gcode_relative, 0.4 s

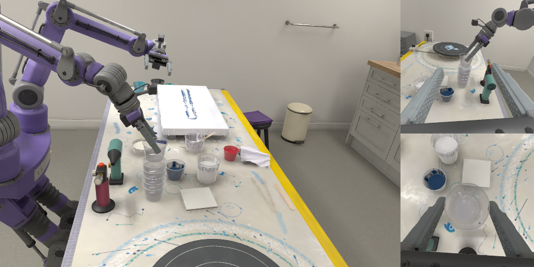R 449 -301 209, 52 5 -85, 10 -100 0, 72. L 470 57 340, -3 -99 -12, -97 0 24, 80. Camera 413 -1167 682, 18 88 -45, 98 -16 9

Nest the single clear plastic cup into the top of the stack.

T1 G91 G1 X-0.5 Y0.3 Z-28.4 A0.0 B0.0 C0.0 S70.0
